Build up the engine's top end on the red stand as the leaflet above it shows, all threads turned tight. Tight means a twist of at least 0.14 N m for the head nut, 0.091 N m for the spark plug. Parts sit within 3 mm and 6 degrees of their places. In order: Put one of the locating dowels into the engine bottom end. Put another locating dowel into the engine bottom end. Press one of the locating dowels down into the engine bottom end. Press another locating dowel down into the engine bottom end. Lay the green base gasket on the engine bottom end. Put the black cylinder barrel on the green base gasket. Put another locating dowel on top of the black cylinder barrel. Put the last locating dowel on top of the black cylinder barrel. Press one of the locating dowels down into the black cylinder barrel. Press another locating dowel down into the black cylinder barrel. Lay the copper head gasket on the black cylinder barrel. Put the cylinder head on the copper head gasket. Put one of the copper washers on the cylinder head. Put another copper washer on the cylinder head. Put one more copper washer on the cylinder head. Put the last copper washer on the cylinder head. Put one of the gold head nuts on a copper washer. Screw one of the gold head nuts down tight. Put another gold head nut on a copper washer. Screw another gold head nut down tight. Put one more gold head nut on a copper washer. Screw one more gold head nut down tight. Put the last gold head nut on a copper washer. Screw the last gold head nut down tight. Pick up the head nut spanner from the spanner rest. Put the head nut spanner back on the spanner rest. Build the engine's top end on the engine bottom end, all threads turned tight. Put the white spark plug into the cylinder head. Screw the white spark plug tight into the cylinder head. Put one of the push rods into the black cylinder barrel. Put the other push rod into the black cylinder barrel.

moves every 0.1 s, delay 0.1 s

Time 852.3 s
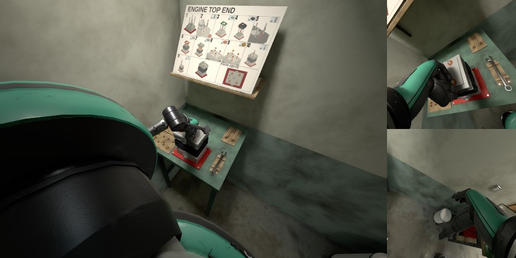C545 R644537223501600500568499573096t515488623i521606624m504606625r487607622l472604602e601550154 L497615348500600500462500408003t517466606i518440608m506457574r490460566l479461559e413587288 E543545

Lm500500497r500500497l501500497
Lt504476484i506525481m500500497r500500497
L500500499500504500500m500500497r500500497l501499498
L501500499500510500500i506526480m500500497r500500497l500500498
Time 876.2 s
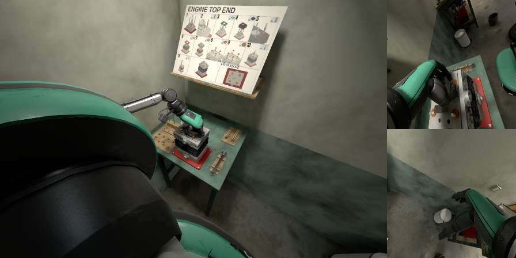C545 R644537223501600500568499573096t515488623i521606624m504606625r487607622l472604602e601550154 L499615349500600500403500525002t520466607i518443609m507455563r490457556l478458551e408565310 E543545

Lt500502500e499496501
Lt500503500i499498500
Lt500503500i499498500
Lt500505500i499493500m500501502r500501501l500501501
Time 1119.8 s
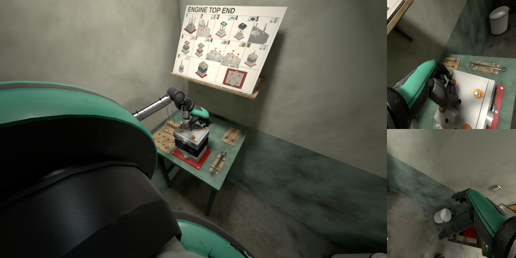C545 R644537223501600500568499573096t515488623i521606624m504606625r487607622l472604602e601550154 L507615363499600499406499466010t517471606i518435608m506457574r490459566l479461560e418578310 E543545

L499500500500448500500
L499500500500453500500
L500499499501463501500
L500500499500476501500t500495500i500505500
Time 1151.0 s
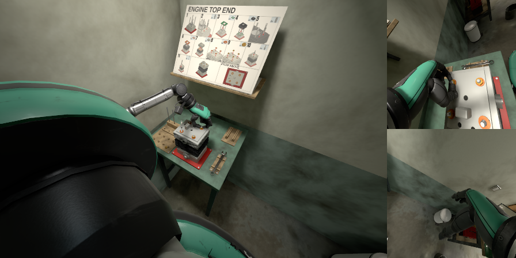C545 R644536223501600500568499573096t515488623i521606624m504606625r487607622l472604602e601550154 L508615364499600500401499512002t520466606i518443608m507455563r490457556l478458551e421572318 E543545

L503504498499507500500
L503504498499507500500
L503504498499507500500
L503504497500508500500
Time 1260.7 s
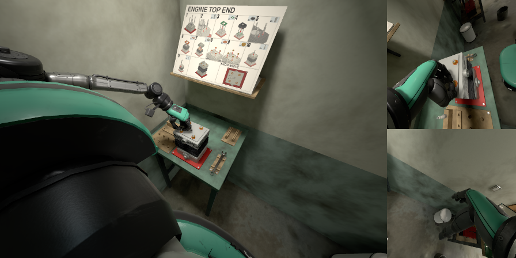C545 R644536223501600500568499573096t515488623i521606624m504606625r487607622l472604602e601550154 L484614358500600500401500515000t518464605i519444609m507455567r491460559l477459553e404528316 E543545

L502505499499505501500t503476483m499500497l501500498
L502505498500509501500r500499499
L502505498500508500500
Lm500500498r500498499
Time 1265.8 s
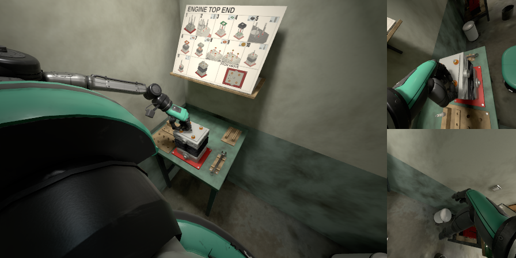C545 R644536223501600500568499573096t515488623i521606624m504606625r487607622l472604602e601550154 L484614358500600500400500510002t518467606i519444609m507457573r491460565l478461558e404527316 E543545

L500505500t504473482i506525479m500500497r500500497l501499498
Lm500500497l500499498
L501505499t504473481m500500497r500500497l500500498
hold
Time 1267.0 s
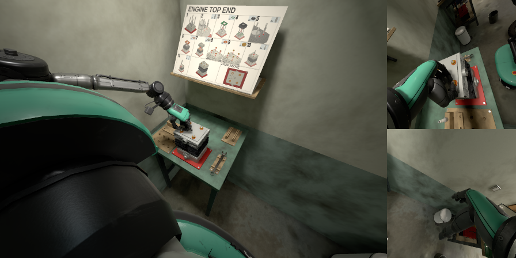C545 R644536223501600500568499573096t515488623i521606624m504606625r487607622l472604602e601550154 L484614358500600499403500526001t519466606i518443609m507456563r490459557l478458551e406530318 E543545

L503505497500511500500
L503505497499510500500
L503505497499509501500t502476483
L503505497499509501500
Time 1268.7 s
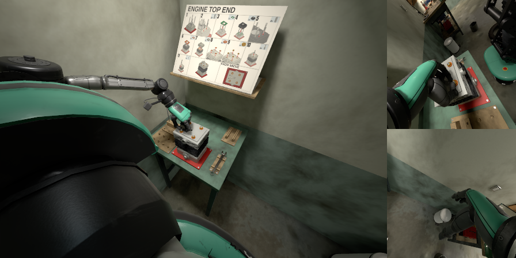C545 R644536223501600500568499573096t515488623i521606624m504606625r487607622l472604602e601550154 L484614358501600499413501549000t521464605i518443609m507455562r490457556l478458550e409534321 E543545

L498505498500501501500t500502500
Lt500503501i499498500
Lt500504501i499498500
Lt500508503i499493499m500501502r500501501l500501501
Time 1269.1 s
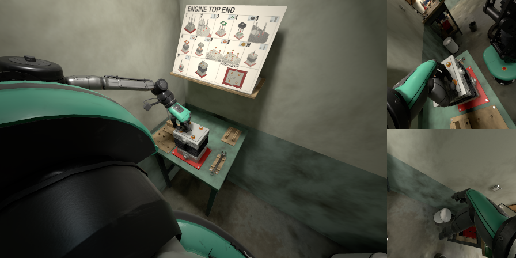C545 R644536223501600500568499573096t515488623i521606624m504606625r487607622l472604602e601550154 L484614358500600499413500549001t521464604i518442609m507455562r490457556l478458550e409534321 E543545

Lt498510503i499492499m500501506r500501502
Lt497510504i499495499r500502506l500501504
Lt498504502i500499500m500500506r500501505l501503505
L500500501500499500500t499497500i500501500m500500506l501502506
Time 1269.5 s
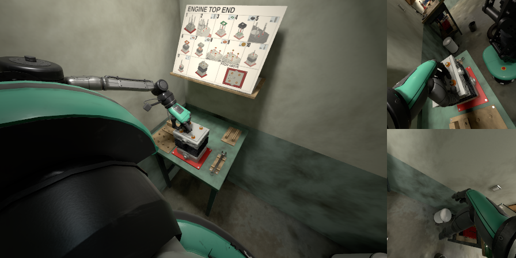C545 R644536223501600500568499573096t515488623i521606624m504606625r487607622l472604602e601550154 L484615358500600499413500549014t519474606i517434608m507456567r490459559l478459552e409534321 E543545

L500500501500490500500m500500507r500500502l501500503
L500500501500479500500r500500502l500499503
L500501502500473500500m499499505r500500502l500500502
L500501503500473500500t500499500i501503500m500499502r500500503
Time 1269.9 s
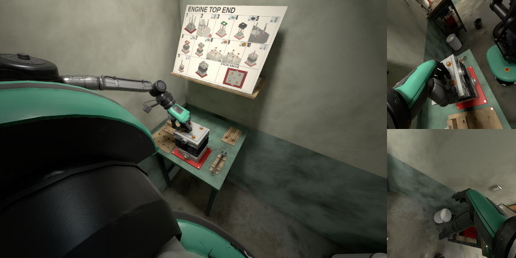C545 R644536223501600500568499573096t515488623i521606624m504606625r487607622l472604602e601550154 L484615357500600500407500538010t518471607i517435608m506457574r490459563l478461558e407532320 E543545

L500502505499482500500t500496500i501505500m500499500
Li501506500m501500499
Lt500496500i500506500
Lt500501500i500506500
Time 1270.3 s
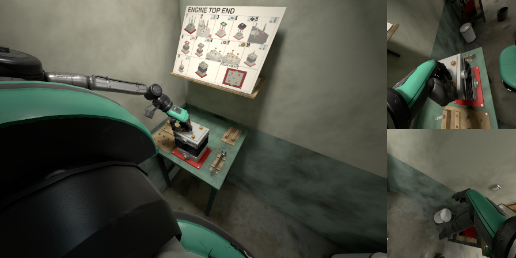C545 R644536223501600501568499573096t515488623i521606624m504606625r487607622l472604602e601550155 L484614357501600500401501514006t518468607i518439608m506456574r490459566l478461559e404528317 E543545

L499504503499499501500t500503499i501506499m500500501
Li501506499
Lt500497499i501503498
L498504501t501487495i502511493m500500499r500500498l501500498
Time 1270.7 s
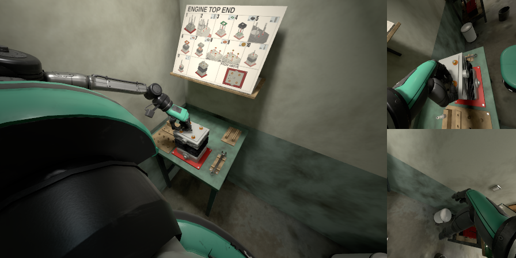C545 R644536223501600500568499573096t515488623i521606624m504606625r487607622l472604602e601550154 L484614358501600500401501513005t518470606i519444609m506457573r490459566l478461559e404528316 E543545

Lt502479489i504518486m500500497r500500497
Lt503473483i505524479l501499497
Lm500500497r499500497
Li506525478m500500497r499500497l501499498
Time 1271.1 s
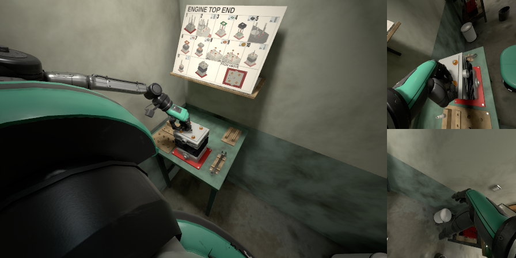C545 R644536223501600500568499573096t515488623i521606624m504606625r487607622l472604602e601550154 L484614358500600500401500513002t518467606i519444609m507456571r491460564l478461557e404528316 E543545

Lm500500497r500500497l501499498
L500505501t503476483m500500497r500500497l501499498
L501505500
L502505500m500500497r500500497l500499498
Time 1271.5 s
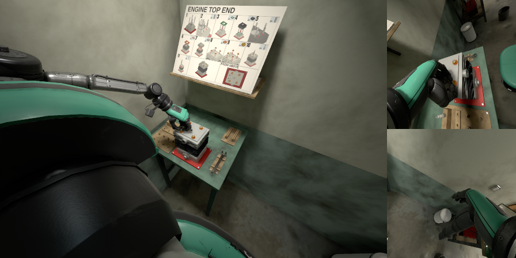C545 R644536223501600500568499573096t515488623i521606624m504606625r487607622l472604602e601550154 L484614358500600500401500513001t517466606i519443609m507456567r490460560l478459554e404528316 E543545

hold
L503505500
L503505500500506500500m500499498r499499499l501500498
L503505500500511500500
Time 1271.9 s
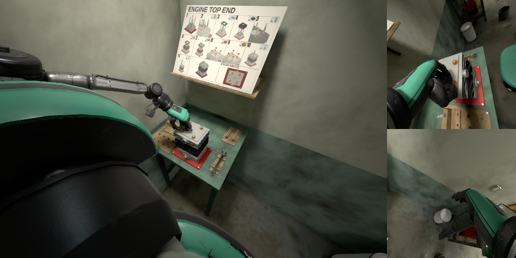C545 R644536223501600500568499573096t515488623i521606624m504606625r487607622l472604602e601550154 L484614358500600500401500513001t517466607i519443609m507456564r491460558l477458552e405528316 E543545

L503505499499513500500
L504505499499513500500
L504505499499512500500
L504505498500512500500t503475482r500498499
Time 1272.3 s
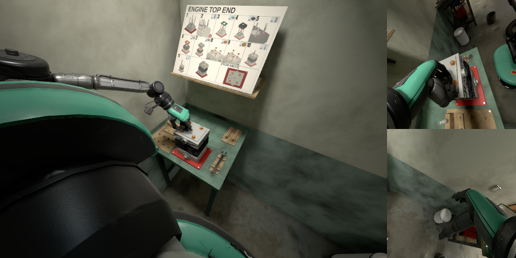C545 R644536223501600500568499573096t515488623i521606624m504606625r487607622l472604602e601550154 L484614358500600500404500528002t519466607i518443609m507455563r490460557l477458551e406530318 E543545

L503505498500511500500
L503505498499510500500
L503505498499509500500r499499500
L503505498499509500500
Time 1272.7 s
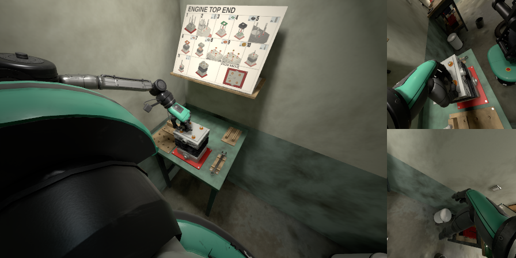C545 R644536223501600500568499573096t515488623i521606624m504606625r487607622l472604602e601550154 L484614358500600500409500542002t520466607i518443609m507455563r490458556l478459551e408532320 E543545

L503505497500508500500
L503505497500507501500
hold
L503505497499502500500
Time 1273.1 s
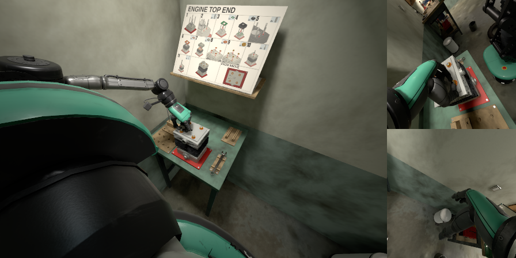C545 R644536223501600500568499573096t515488623i521606624m504606625r487607622l472604602e601550154 L485614358500600500414500550002t521467607i518443609m507455563r489457556l478459551e409534321 E543545

hold
hold
hold
L500505498
L499505499t499480487i505521485
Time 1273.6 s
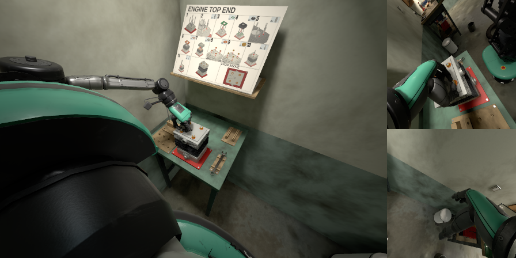C545 R644536223501600500568499573096t515488623i521606624m504606625r487607622l472604602e601550154 L485614358500600500414500551002t521467607i518443609m507455563r489457556l478459551e410534322 E543545

Lt500493497i502508496
L499505499t500501500i500499500
Lt500502500
Lt500502500i499498500
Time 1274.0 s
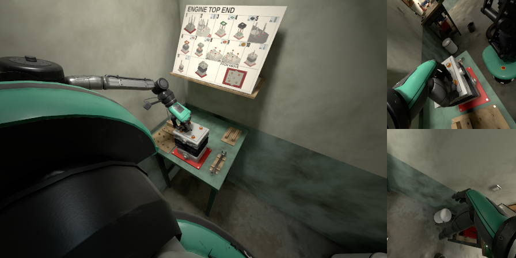C545 R644536223501600500568499573096t515488623i521606624m504606625r487607622l472604602e601550154 L484614358500600500414500551003t521467607i519443609m507455563r489457556l478459551e409534322 E543545

L499502500t500503500i499497500
Lt500506500i499492500m500500502r500501501l500501501
Lt498503500i499491500m500501506r500500503
Lt497500500i499494499m500502507r500501505l501501505
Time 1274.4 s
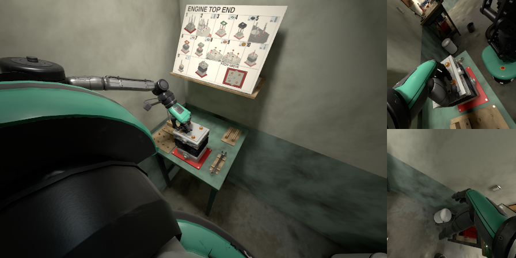C545 R644536223501600500568499573096t515488623i521606624m504606625r487607622l472604602e601550154 L484615358500600499414500552009t521471607i518439609m507455563r489457556l478459551e409534322 E543545

Li500500499m500501507
L500500500500502500500m500500506r501503506l501501504
L500500500500510500500m500500503r501501506l500500502
L501500500500520500500i500501500m499499503r500501504l500500502
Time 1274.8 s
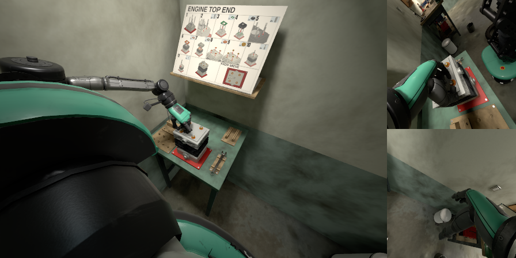C545 R644536223501600500568499573096t515488623i521606624m504606625r487607622l472604602e601550154 L484615358500600499415500553011t518471607i517434608m507457572r490459562l478460556e409534322 E543545

L502500500500533500500m500500501
L501500500500541500500l500500502
L501499499500538501500
L501499499500529501500t499498500i500503500l501501502
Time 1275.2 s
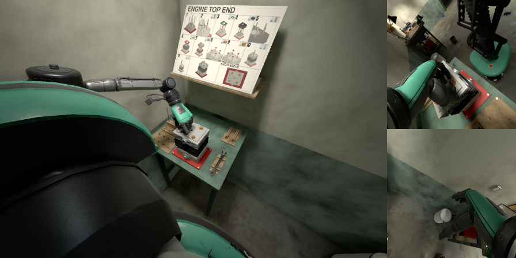C545 R644536223501600500568499573096t515488623i521606624m504606625r487607622l472604602e601550154 L484615358500600500443501582010t518471607i517435608m506457574r490460566l478460558e416541327 E543545

L500499499500516501500t500495500i501505500
L500500499500506500500i501505500
Li501505500
Li501505500
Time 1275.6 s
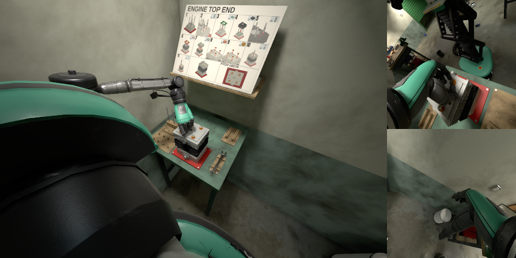C545 R644536223501600500568499573096t515488623i521606624m504606625r487607622l472604602e601550154 L484615357500600499468500595004t518467607i518439608m507457574r490460566l479461560e421545330 E543545

Lt499503500i500505500
Lt500493495i501509495m500500499r500499498l500500499
Lt502481489i503516488m500500497r500500497l500500497
Lt504474483i506522481m500500497r500500497l501500497
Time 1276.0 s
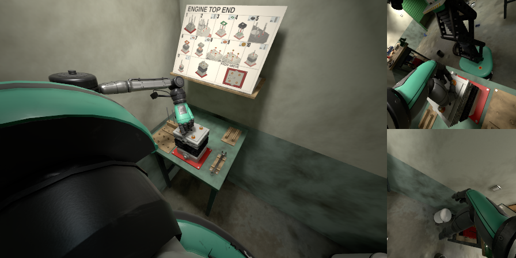C545 R644536223501600500568499573096t515488623i521606624m504606625r487607622l472604602e601550154 L484615357500600499468501595002t517467606i518443608m507457574r490460566l479461560e421545330 E543545

Lm500500497r500500497
L500500499t504473482i506525480m500500497r500500497l501499497
Lm500500497r500500497
L500501498m500500497r500500497l500500498
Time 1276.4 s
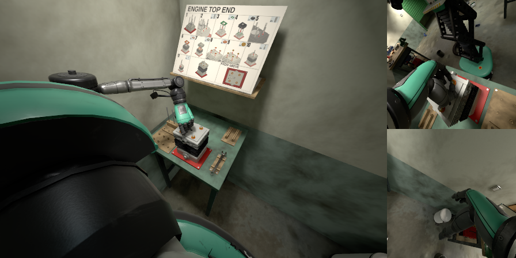C545 R644536223501600500568499573096t515488623i521606624m504606625r487607622l472604602e601550154 L484615357500600500467500595001t518466606i518443609m507457570r490460562l479461556e421545330 E543545

L501501497t504474481i506525479m500500497r500499497l500500498
L501501497499501500500
L501501497499503500500m500500497r500499498l500499498
L501501496500506500500
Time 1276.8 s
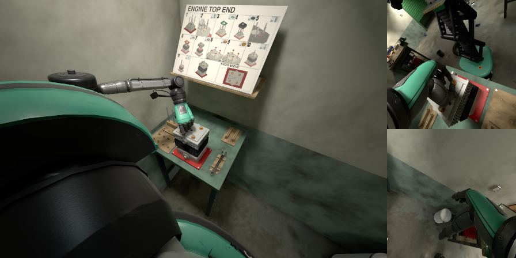C545 R644536223501600500568499573096t515488623i521606624m504606625r487607622l472604602e601550154 L484615357500600499468500595001t518466607i519443609m507457566r490459558l479460553e421545329 E543545

L500501496500507500500
L500501496500507500500m500499499r500499499l500499499
L500501496499507500500
L500501496499508500500
